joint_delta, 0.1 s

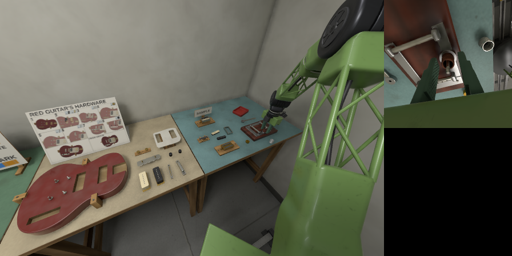R joints -3 36 105 0 39 -131, 826 45 41, 0 0 -100, -71 -70 0, 36. Torso joints 555. Base. Camera 17 230 635, 69 31 -65, 41 -91 0

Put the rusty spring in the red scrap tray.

R500500500500500500464
